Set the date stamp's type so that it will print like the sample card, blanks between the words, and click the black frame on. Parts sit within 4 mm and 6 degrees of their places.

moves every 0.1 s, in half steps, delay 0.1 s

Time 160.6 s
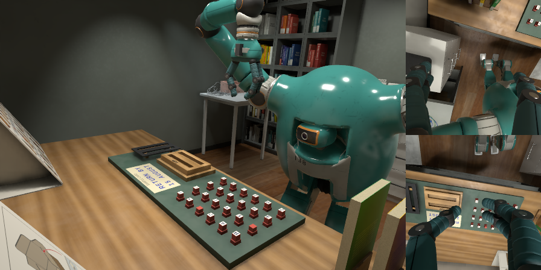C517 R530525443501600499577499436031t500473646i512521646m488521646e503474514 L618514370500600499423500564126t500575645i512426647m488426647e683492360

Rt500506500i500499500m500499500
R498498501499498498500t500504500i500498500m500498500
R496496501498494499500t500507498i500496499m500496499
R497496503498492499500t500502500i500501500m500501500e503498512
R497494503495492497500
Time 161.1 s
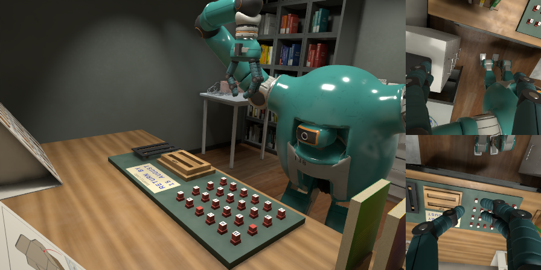C517 R529525443501600498579498439021t500479645i512517646m488517646e503474515 L618514370500600499423500564126t500575645i512426647m488426647e683492360

R495492504495490497500e501500516
R493490504495486497500e503500518
R493490504493484496500e502502522
R491490505492482494500e501506525
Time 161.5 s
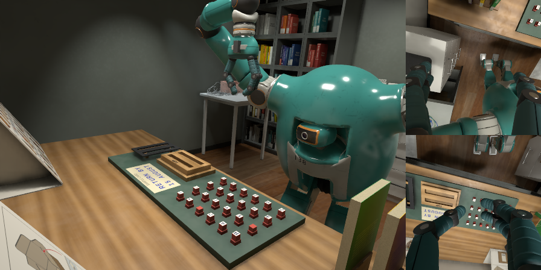C517 R528523444504600494584494446023t500479645i512520646m488520646e503474519 L618514370500600499423500564126t500575645i512426647m488426647e683491360

R491488505490480495500e501508525
R491486505488478495500e499510527
R491484505486476496500e498510528
R491484505486472494500e498512528
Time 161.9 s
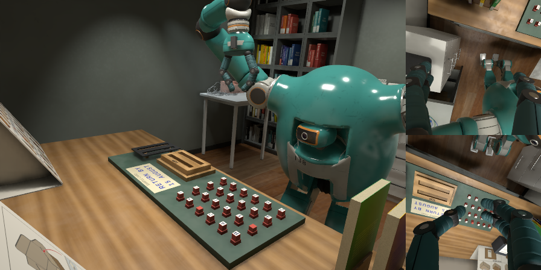C517 R526520445509599487591486461024t500479645i512520646m488520646e503476525 L618514370500600499423500564126t500575645i512426647m488426647e683491360

R491484505484470494500e498516530
R491482505482468495500e496518530
R491482505480466495500e494520529
R492482502477464494500e494522529
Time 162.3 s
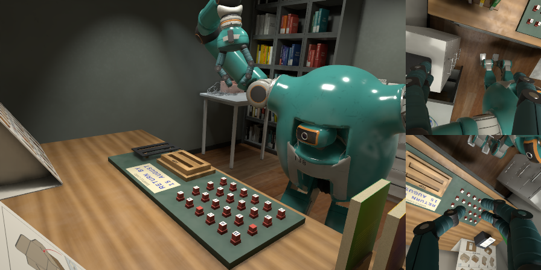C517 R524516446517596477597479486024t500479645i512520646m488520646e502480532 L618514370500600499423500564126t500575645i512426647m488426647e683491360

R494482502474462495500e491526527
R494480502472460498500e489528526
R496480501470456498500e487530520
R498480499468454499500e486532516
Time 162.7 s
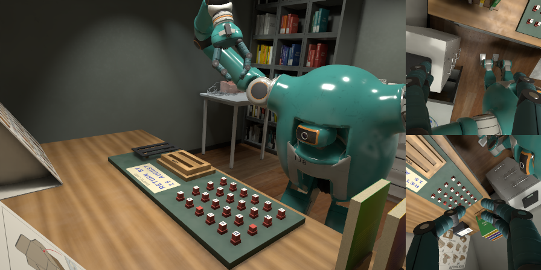C517 R523511446528589465596477519024t500479645i512520646m488520646e500487537 L618514370500600499423500564126t500575645i512426647m488426647e683491360

R499478496465454500500e485532515
R503478495461452501500e482534511
R504478493459452503500e481534505
R506478492458450506500e479532498
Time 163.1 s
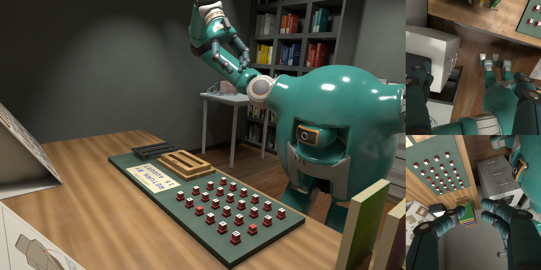C517 R524506445542578454582489556024t500479645i512520646m488520646e496494539 L618514370500600499423500564126t500575645i512426647m488426647e683492360

R509476489456450506500e477530494
R513476486454450507500e478528488
R515476485452450507500
R518474484451450510500e479526477
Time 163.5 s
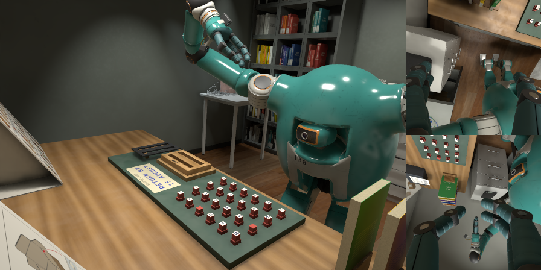C517 R526501442557564448555517582024t500479645i512520646m488520646e492500538 L618514370500600499423500563126t500575645i512426647m488426647e683492360

R522472483449450510500e475522470
R526472480449452510500e476516467
R530472481448454513500e480510466
R532474481446454513500e483502463
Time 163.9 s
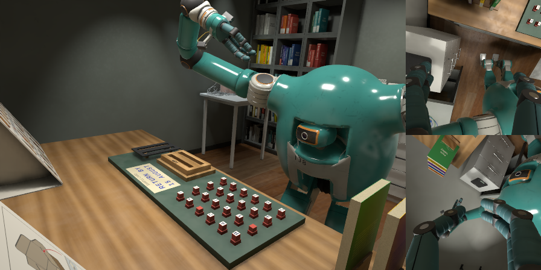C517 R531494438571550450521552583024t500479645i512520646m488520646e486504530 L618514370500600499423500564126t500575645i512426647m488426647e683491360

R534476480448456513500e485498461
R534482472460462512500e484492451
R526508451489476505500e482488428
R513540430531498499500e481490412
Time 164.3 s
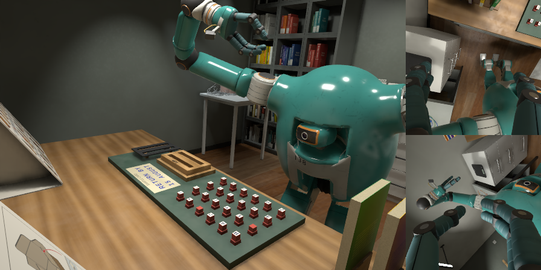C517 R539490433580543458492577563024t500479645i512520646m488520646e482503518 L618514370500600499423500564126t500575645i512426647m488426647e683491360

R503562424558518498500e485496411
R497568432565528500500 L500500500
R498566440563530501500
R499566444559532504500
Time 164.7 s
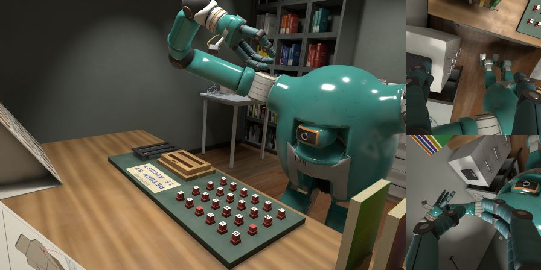C517 R539504417577556469503545589024t500479645i512520646m488520646e479502500 L618514370500600499423500563126t500575645i512426647m488426647e683492360

R499568446559534508500e503498430
R500568450555536511500e506500432
R501566454551536512500e509498437
R502562458548538515500e513494438
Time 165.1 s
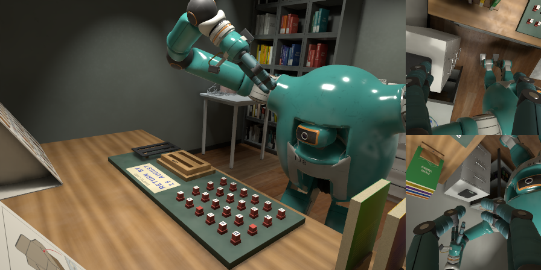C517 R539519406567571478526505596024t500479645i512520646m488520646e481501485 L618514370500600499423500564126t500575645i512426647m488426647e683491360

R503562460544538516500e516494439
R502560462540538518500e518494445
R498558465537538521500e520494446
R499552469533536522500e521494450
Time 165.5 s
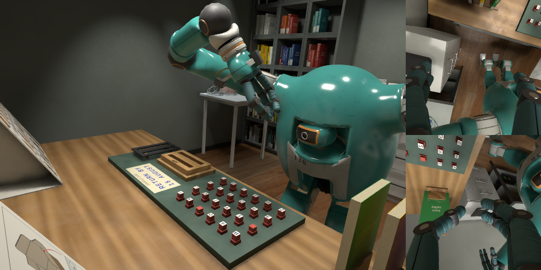C517 R539533398553584488553478582024t500479645i512520646m488520646e484500472 L618514370500600499423500564126t500575645i512426647m488426647e683492360

R499548473529536521500e522494452
R497546476525536522500e523492456
R495542476521534523500e523494458
R496538478519532522500e523496462
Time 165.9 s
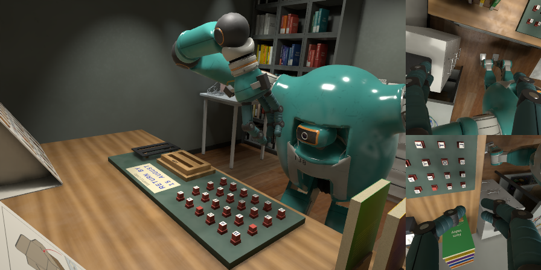C517 R538544392537593495576473559024t500479645i512520646m488520646e489499462 L618514370500600499423500564126t500575645i512426647m488426647e683491360

R496534480516532520500e521498465
R495530483512528521500
R496528485510526520500
R496524487509524518500
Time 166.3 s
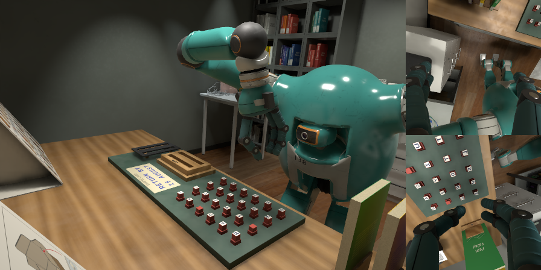C517 R536552388522598500591480537024t500479645i512520646m488520646e494498455 L618514370500600499423500564126t500575645i512426647m488426647e683491360

R494520487506522515500
R495516489504518513500e513502482
R496514493504514513500e512502484
R498512492503512512500e513498486
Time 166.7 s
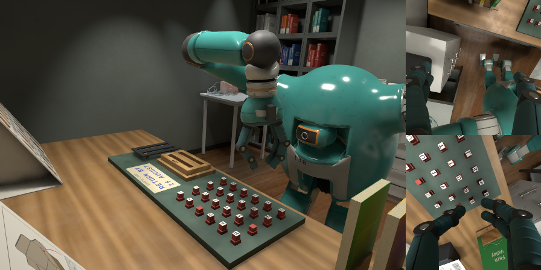C517 R535556386511599503597489522024t500479645i512520646m488520646e497497451 L618514370500600499423500563126t500575645i512426647m488426647e683492360

R498508492500510508500e509498489
R497506497502508506500e504504493
R498504499501506504500
hold
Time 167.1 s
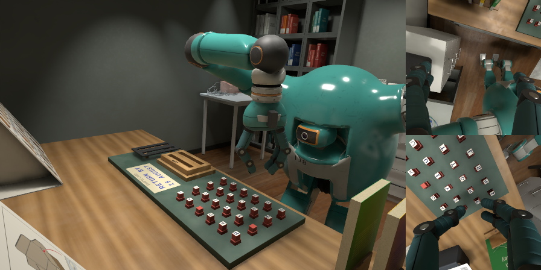C517 R534558384505600504599494515024t500479645i512520646m488520646e498498449 L618514370500600499423500564126t500575645i512426647m488426647e683492360

hold
hold
R500510500
R500524500
R500542500
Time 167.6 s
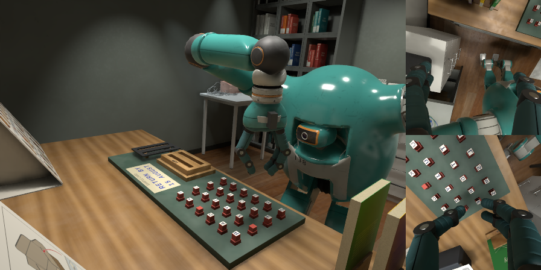C517 R534559384505600504599495514024t500479645i512520646m488520646e498499449 L618514370500600499423500564126t500575645i512426647m488426647e683492360

R500556500
R500564500
R502562499
R500548500
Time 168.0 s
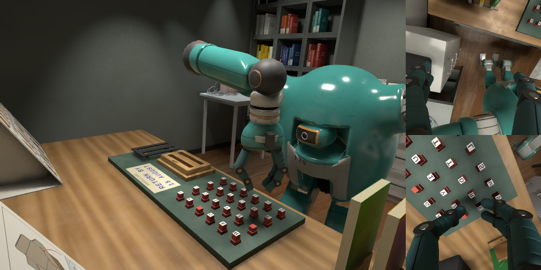C517 R534572384505600504599495514024t500479645i512520646m488520646e497505447 L618514370500600499423500564126t500575645i512426647m488426647e683492360

R500532500
R500516500
hold
hold
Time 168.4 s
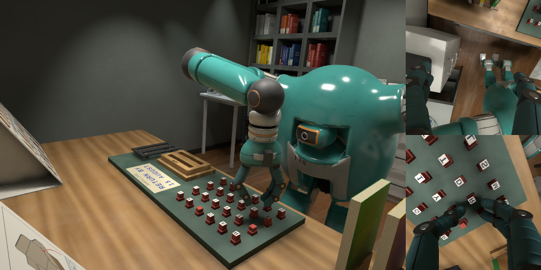C517 R534578384505600504599495514024t500479645i512520646m488520646e496507447 L618514370500600499423500564126t500575645i512426647m488426647e683492360

hold
R496522501t500505500i500496500m500496500
R496540501
R498536501t500505500i500496500m500496500
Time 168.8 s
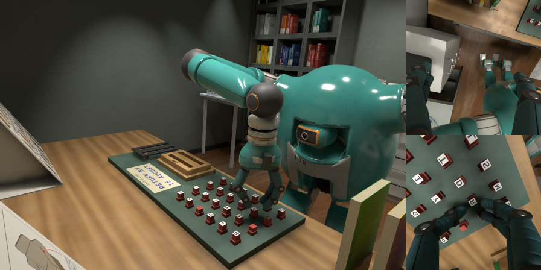C517 R534582385505600504599495514018t500482645i512518646m488518646e496510446 L618514370500600499423500564126t500575645i512426647m488426647e683492360

R500516500t500505500i500496500m500496500
R501506502t500505500i500496500m500496500
R500502500t500505500i500496500m500496500
Rt500503500i500495500m500495500
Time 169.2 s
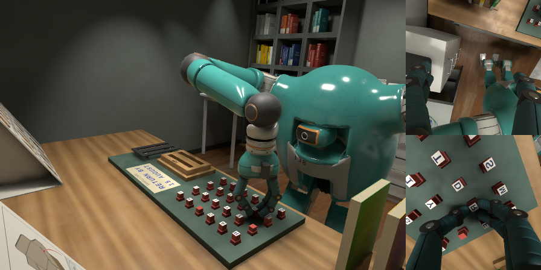C517 R534585385505600504599495514009t500488646i512514647m488513646e496511446 L618514370500600499423500564126t500575645i512426647m488426647e683492360

R500498500t500502499i500499500m500499500
R500490500t500505498i500497499m500498499
R498480501t500506497i500496498m500498499
R493464506t500507497i500493497m500496498
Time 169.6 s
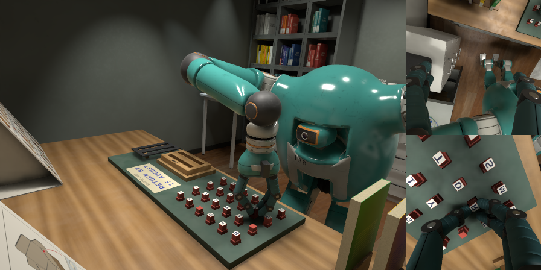C517 R533582385505600504599495514005t500489645i512514647m488510646e496510447 L618514370500600499423500564126t500575645i512426647m488426647e683492360

R487452518t500505498m500497499e492464523
R468452540e474468547
R451462562e460474570
R439478578
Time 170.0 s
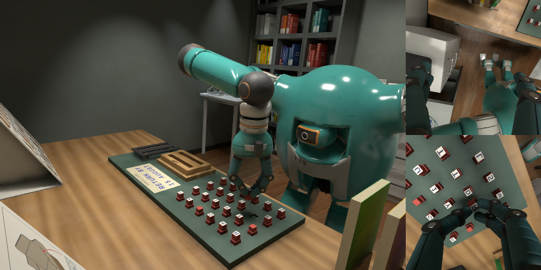C517 R527573393505600504599495514003t500490645i512513647m488508645e490503457 L618514370500600499423500564126t500575645i512426647m488426647e683492360

R432490584
R431498586
R431500586
R431500586
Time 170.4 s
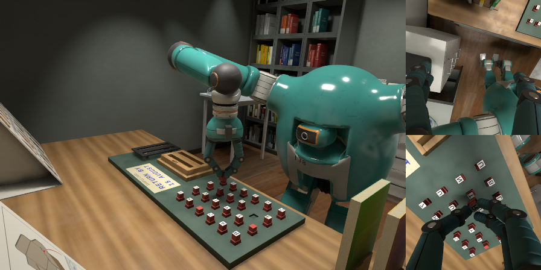C517 R512572412505600503599495514003t500490645i512513647m488508645e481503479 L618514370500600499423500564126t500575645i512426647m488426647e683492360

R430500584
R430500584
R431500586e497500605
R431502586e504502601
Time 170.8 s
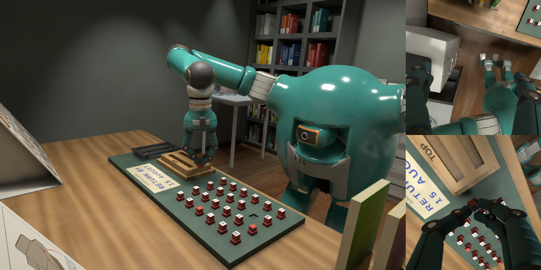C517 R497572431505600503599495514003t500490645i512513647m488508645e479504502 L618514370500600499423500564126t500575645i512426647m488426647e683492360

R432500584e510504599
R436502581501500498500
R438502576
R448502565
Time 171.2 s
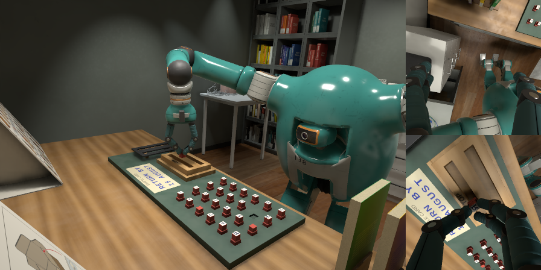C517 R483572450506600503599494514003t500490645i512513647m488508645e482505522 L618514370500600499423500564126t500575645i512426647m488426647e683491360

R460504549
R473508530
R485512519
R494508508
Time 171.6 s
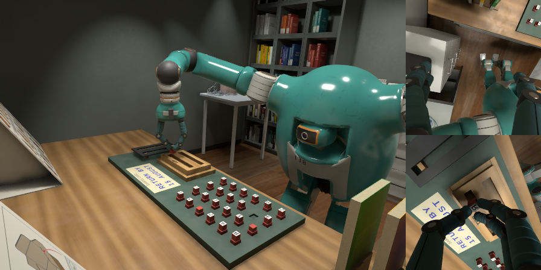C517 R477573458505600504599494514003t500490645i512513647m488508645e485506529 L618514370500600499423500563126t500575645i512426647m488426647e683491360

hold
hold
R495502504501504498500
R489504505503508495500
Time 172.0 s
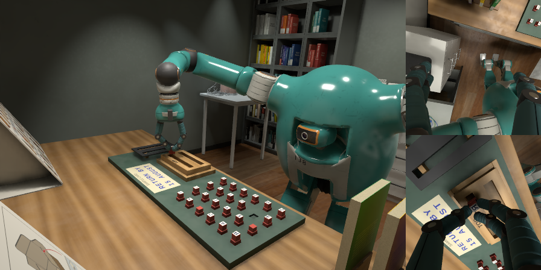C517 R476574458506600504599494513003t500490645i512513647m488508645e485506529 L618514370500600499423500564126t500575645i512426647m488426647e683491360

R493508504
R498508501
R500508500
R500510500499500498500
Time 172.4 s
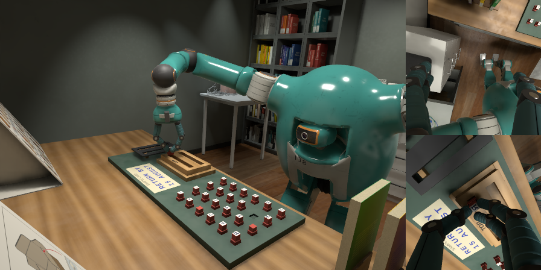C517 R475576459508600505599492511003t500490645i512513647m488508645e485506529 L618514370500600499423500564126t500575645i512426647m488426647e683491360

R499512502
R497510503500500500500
R499510502
R500508500t500504499i500492497
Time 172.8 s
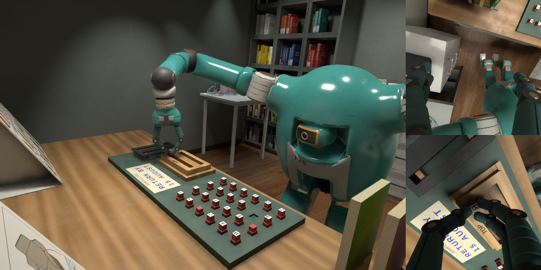C517 R475578459508600505599491511003t500490645i512513647m488508645e484507529 L618514370500600499423500564126t500575645i512426647m488426647e683491360

hold
hold
hold
Rt500502499i500496499
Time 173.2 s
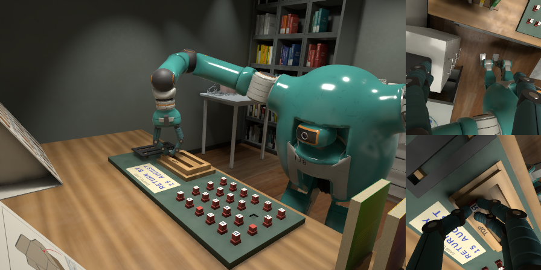C517 R475578459508600505599491511003t500490645i512513647m488508645e484507529 L618514370500600499423500564126t500575645i512426647m488426647e683491360

Rt500500499i500499500
Rt500498500i500502500m500502500
Rt500497500i500503500m500503500
Rt500496500i500504499m500505500
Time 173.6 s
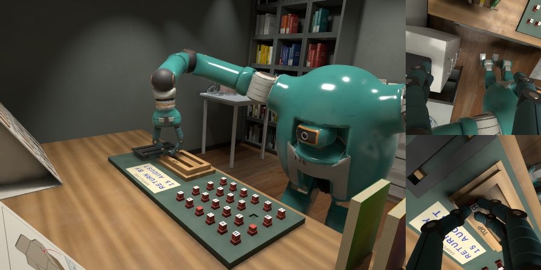C517 R475578459508600505599491511007t500488645i512515647m488509645e484507529 L618514370500600499423500564126t500575645i512426647m488426647e683491360

Rt500491500i500507500m500508501
Rt500490500i500504500m500508501
Rt500490500m500507501
Rt500492501
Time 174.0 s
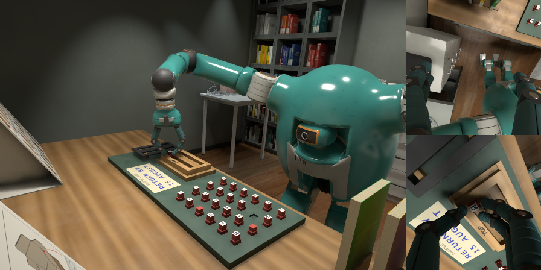C517 R475578459508600505599491511022t500479645i512520647m488517646e484507529 L618514370500600499423500564126t500575645i512426647m488426647e683491360

R500502500m500503501
R500492500
R500476500t500498501
R508466491t500502500
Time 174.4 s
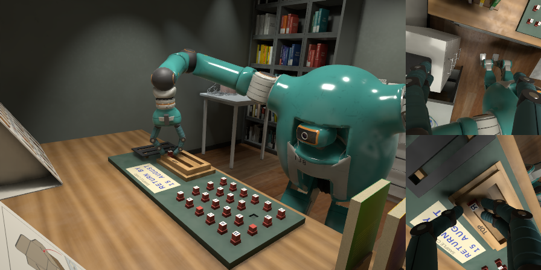C517 R475576459508600505599491511028t500475646i512520647m488520647e485506529 L618514370500600499423500564126t500575645i512426647m488426647e683491360

R520468476t500504500
R537478454
R552486435e484490442
R562494424
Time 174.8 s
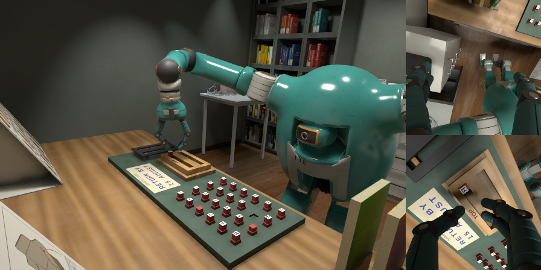C517 R483571450508600505599491511024t500478646i512520647m488520647e482505521 L618514370500600499423500564126t500575645i512426647m488426647e683492360

R564498419499498502500
R568500416
R570500416
R568500416e499492402
